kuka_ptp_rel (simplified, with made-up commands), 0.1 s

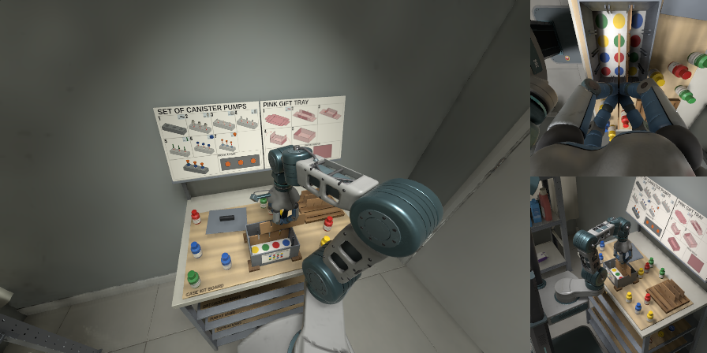R joints 27 -49 -19 125 11 74 56, 432 -18 184, 1 -5 -100, 71 -70 4, 4, tips 0 -11 157, 12 0 157, 0 12 157, -11 0 157. Torso joints 578. Base. Camera 24 143 705, 78 -18 -60, -22 -97 0

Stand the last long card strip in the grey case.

PTP_REL {A1 -1.58, A2 -0.66, A3 -0.82, A4 1.16, A5 -0.01, A6 -0.16, A7 2.25}
GRIP(0.0)
